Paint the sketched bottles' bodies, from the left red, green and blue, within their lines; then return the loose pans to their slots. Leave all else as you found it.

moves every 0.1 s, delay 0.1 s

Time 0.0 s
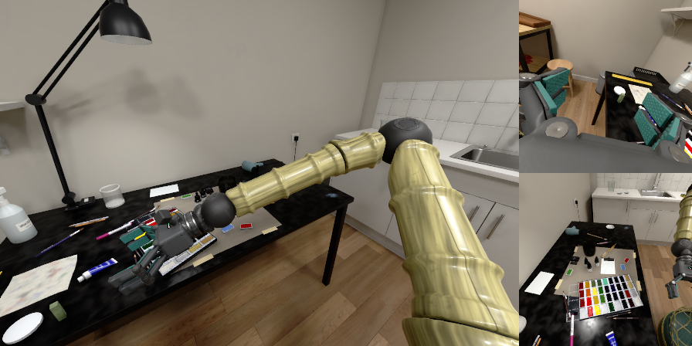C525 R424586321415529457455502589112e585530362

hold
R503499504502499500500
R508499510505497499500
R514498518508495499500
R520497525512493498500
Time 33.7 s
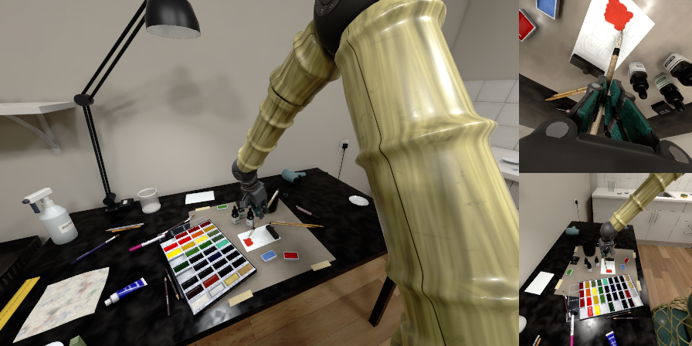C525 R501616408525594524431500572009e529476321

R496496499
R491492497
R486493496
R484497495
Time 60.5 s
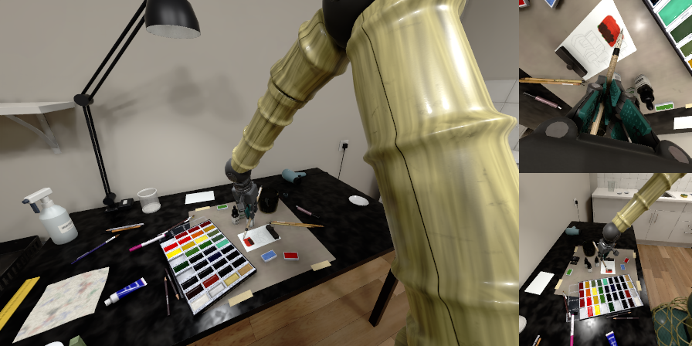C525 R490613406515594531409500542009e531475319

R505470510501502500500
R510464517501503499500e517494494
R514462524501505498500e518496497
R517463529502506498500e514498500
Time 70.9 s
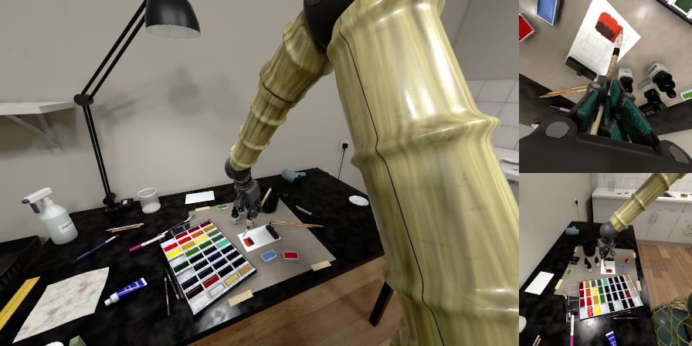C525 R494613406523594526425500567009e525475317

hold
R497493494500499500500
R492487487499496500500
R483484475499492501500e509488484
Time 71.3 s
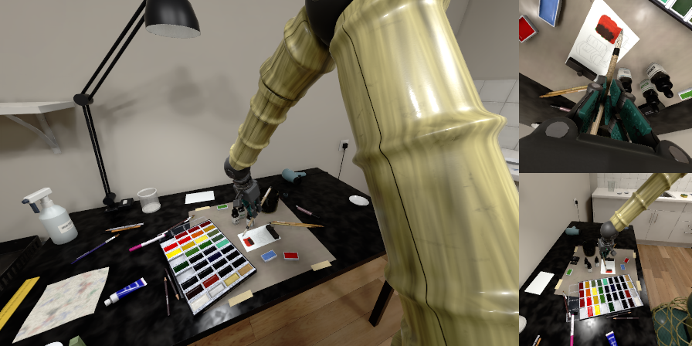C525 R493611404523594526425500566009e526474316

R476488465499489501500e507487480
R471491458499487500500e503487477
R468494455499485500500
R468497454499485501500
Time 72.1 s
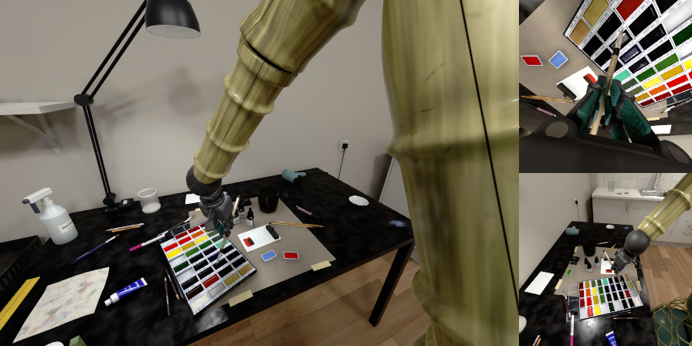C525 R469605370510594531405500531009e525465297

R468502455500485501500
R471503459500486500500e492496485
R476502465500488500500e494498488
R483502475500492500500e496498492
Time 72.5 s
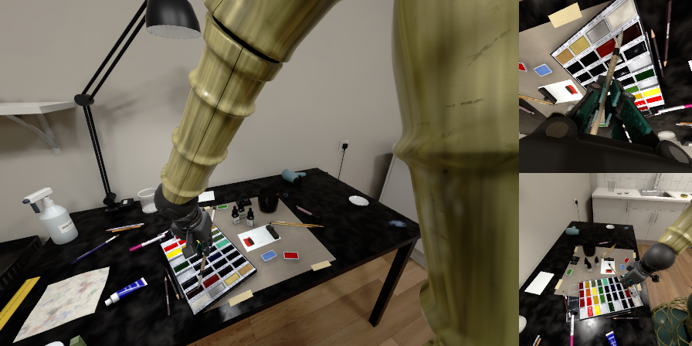C525 R457606352504594534401500511009e521462288

R488501483500495500500e497499495
R492501491499497500500e498500498
R496501495499498500500e499500499
Re500499500
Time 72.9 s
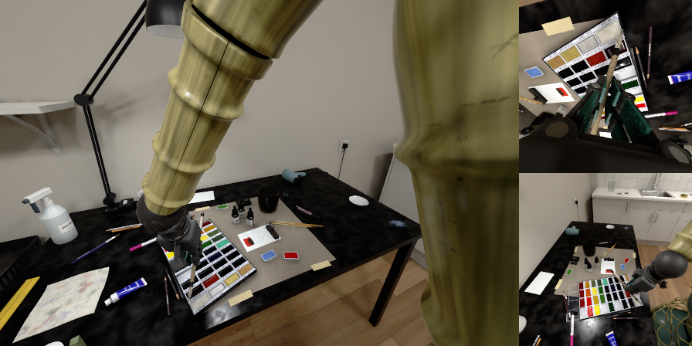C525 R452606345501594534400500504009e519462285

hold
hold
hold
R503506503501500500500
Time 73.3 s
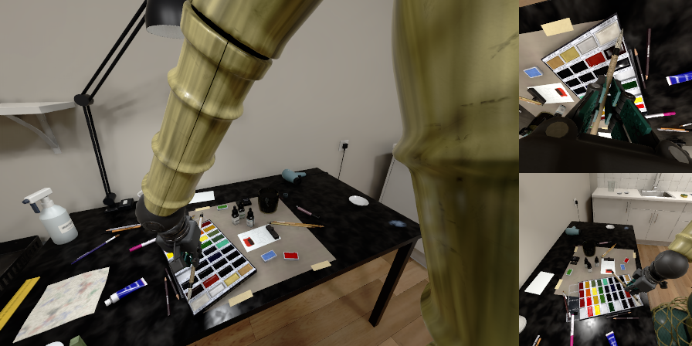C525 R452607345501594534400500503009e519462285

R507512506
R507516507e491504505
R508516507500499500500
R511512509
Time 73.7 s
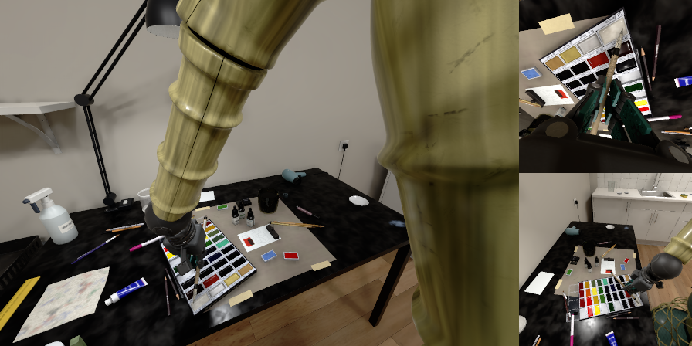C525 R454612347501594534400500503009e516463286

R512506509
R502502501
R494500494
R499499500
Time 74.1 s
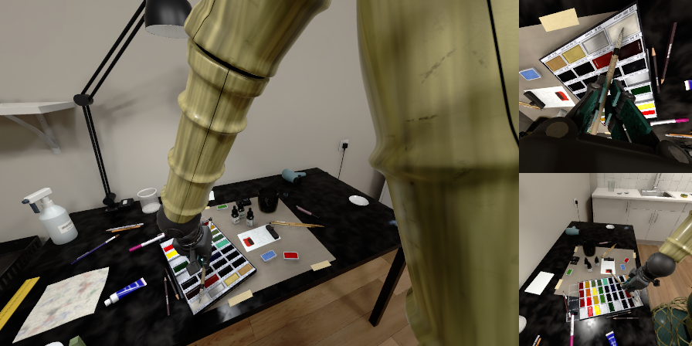C525 R456614349500594534400500502009e514464288

R509500508
R503501503
R492500493
R496499496e498500498
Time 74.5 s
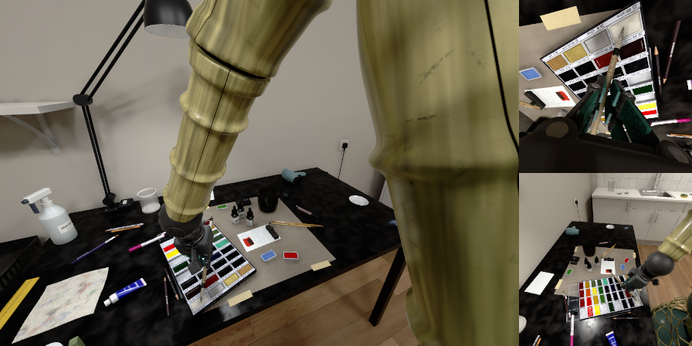C525 R457615349500594534400499502009e514464287

R508499506e507499505
R504500503e504500503
R492500494e495500496
R495499497e497500497
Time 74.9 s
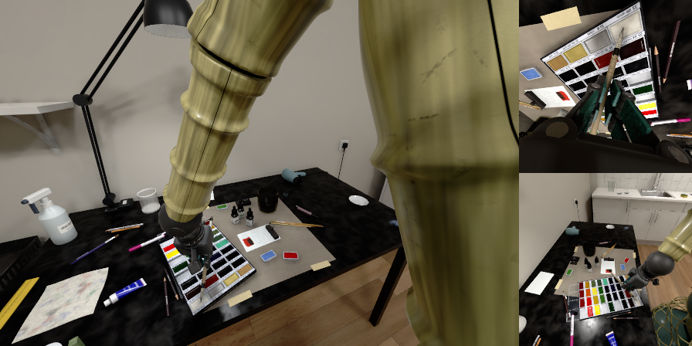C525 R457614349500594534400499502009e514464288

R507500506e505499504
R505501503e503500503
R492500492e495500495
R487494490e496499493
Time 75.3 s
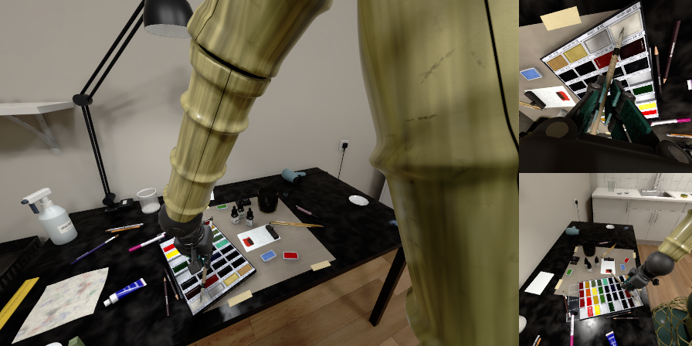C525 R457615350500594534400499502009e514464288

R495490496e506497497
R504487505500502501500e516496503
R508485511500504501500e520497506
R514484522499508500500e522498511
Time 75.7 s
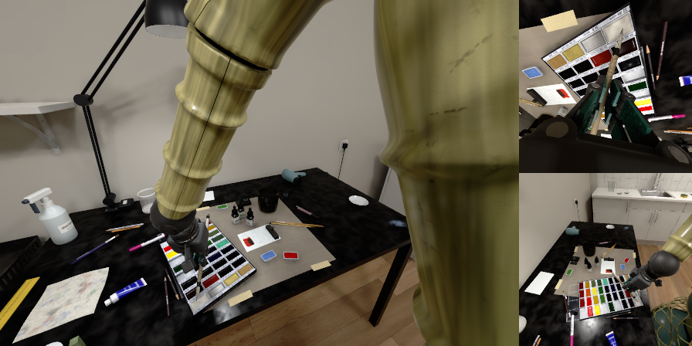C525 R455611348501594535400500503009e516463286

R523485534499512500500e522500516
R528488543499514500500e519502519
R530492545499515500500e513504518
R530495545500516500500e508506517
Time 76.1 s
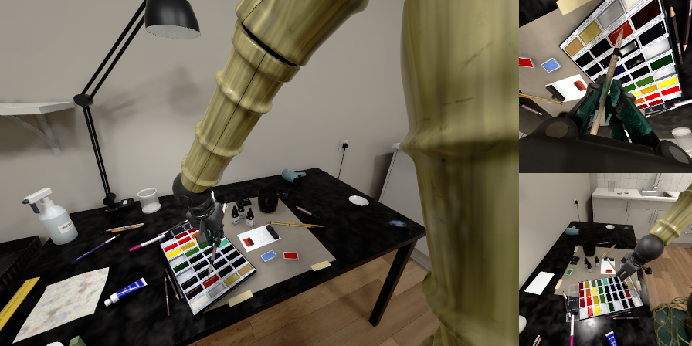C525 R464605361505595532402499519009e526463293

R530497545501516500500e505507518
R530499546501516499500e501508519
R530501546501516499500e498509520
R530505546501516499500e496511521
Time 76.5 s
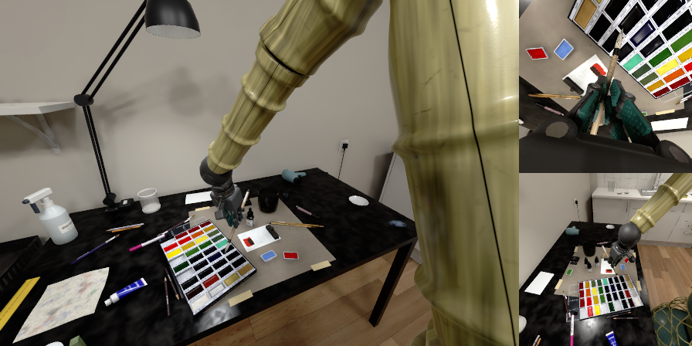C525 R479604383514595529410500544009e530466302

R529507545502516499500e494513522
R526511539502514499500
R521513532502511499500
R513513521502507499500
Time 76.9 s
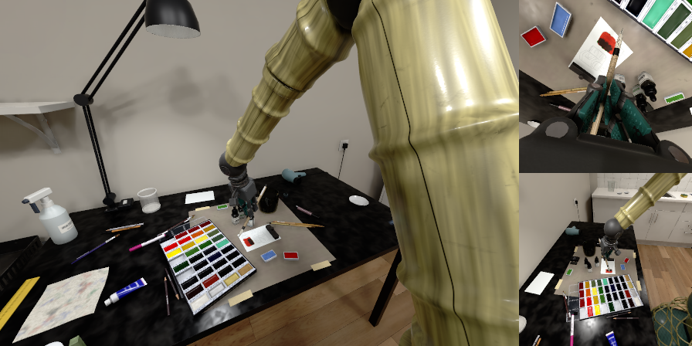C525 R491608401521594526422500562009e529471312

R507511512501504500500
R503508505501502500500
R501505502
hold
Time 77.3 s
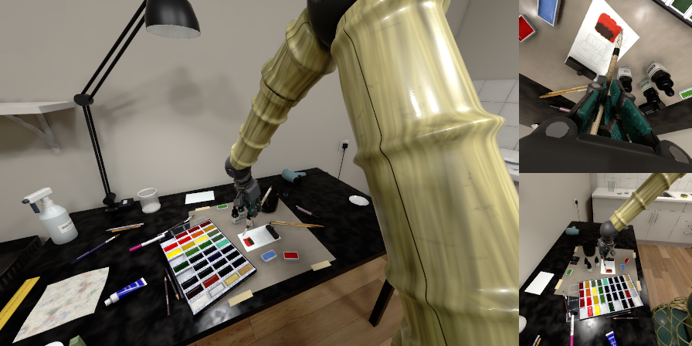C525 R494612406522594526426499567009e526475317

hold
hold
R507503499
R514506497
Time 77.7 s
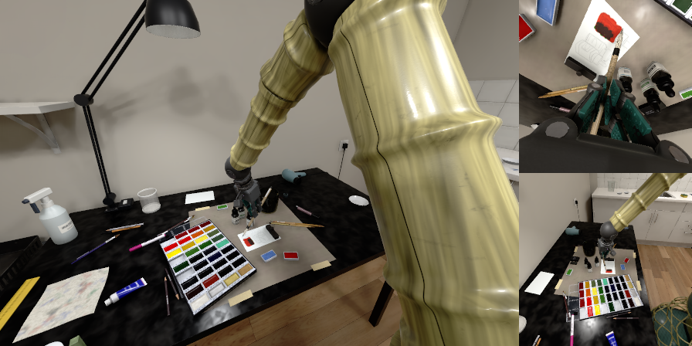C525 R494612406522594526426499567009e525475317

R517508497e508500503
R516509497
R510508500
R505505500499500499500
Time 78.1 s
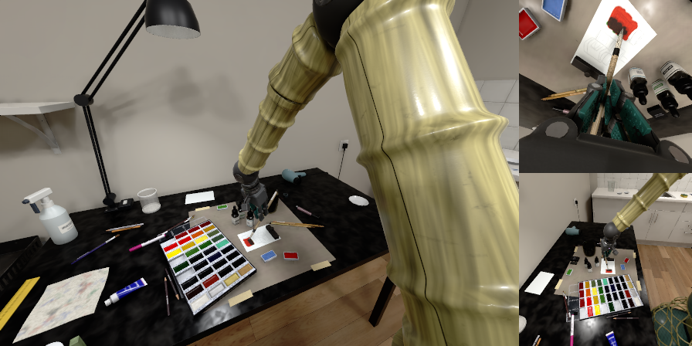C525 R501616405522594526426499567009e528475318

R504502497
R506502494
R505501496
R502500500
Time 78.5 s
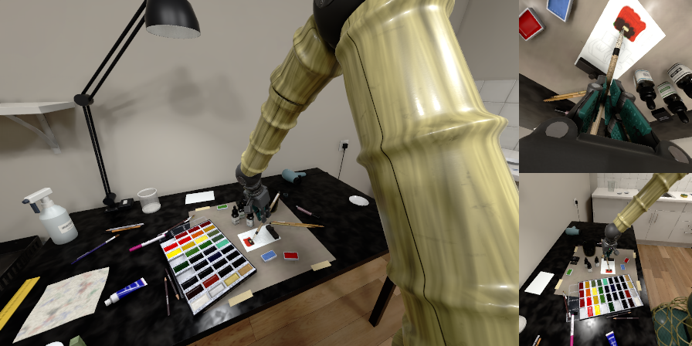C525 R503618404523594525425500567009e528475318

R497499505
R495499506
R495496502
R496493497
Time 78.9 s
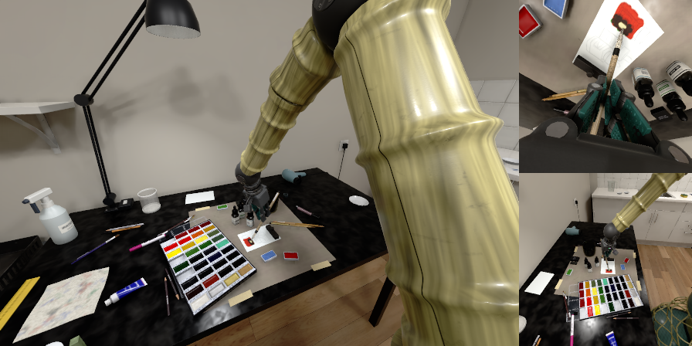C525 R502617406523594525426500567009e528475319

R493489497
R488488500
R485492503e498500500
R485497503e496502502
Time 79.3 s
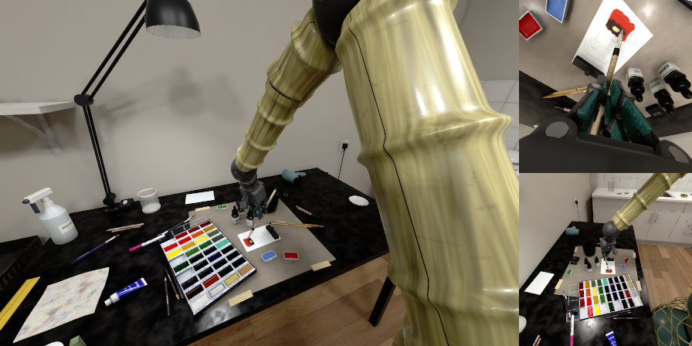C525 R498613405523594525425500567009e528474317

R489500502e495502502
R493500501e497502501
Re499501500
R499500500
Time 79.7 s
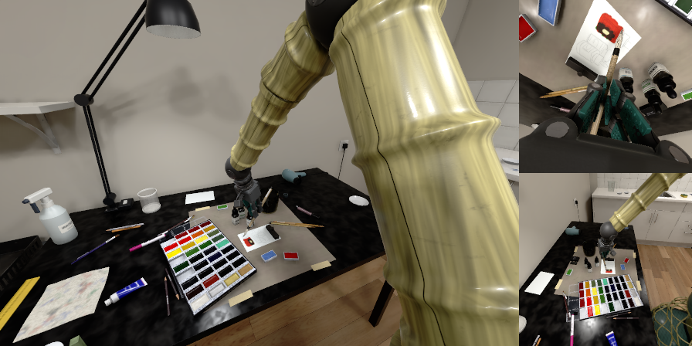C525 R494613406523594525426500567009e526475318

hold
hold
R507503495
R515505491501500500500
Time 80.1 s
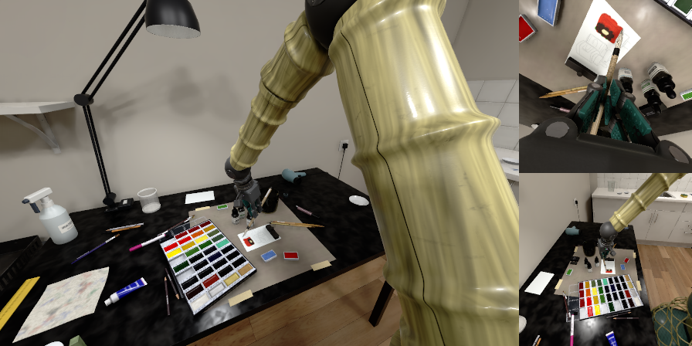C525 R495613406523594525426500567009e526475318

R518507490
R516508491
R510508496
R505505500
